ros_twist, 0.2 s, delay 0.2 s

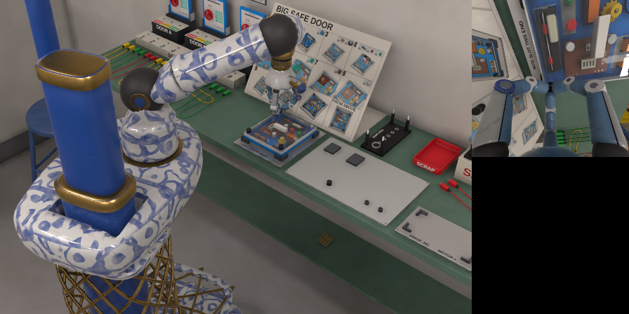R 479 -184 41, 0 0 -100, -54 84 0, 8, tips 0 -12 132, 10 6 133, -11 6 132. Base. Camera -971 -740 1061, 71 35 -61, 43 -90 -2

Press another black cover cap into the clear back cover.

twist: {linear: {x: -0.030, y: -0.034, z: 0.027}, angular: {x: 0.00, y: 0.00, z: 0.00}}
gripper: {position: 0.018}
thumb: {thumb_x: 0.000, thumb_y: -0.020, thumb_z: -0.001}
index: {index_x: 0.022, index_y: 0.013, index_z: -0.001}
middle: {middle_x: -0.020, middle_y: 0.011, middle_z: 0.000}
cmd_vel: {linear: {x: 0.000, y: 0.000}, angular: {z: 0.00}}
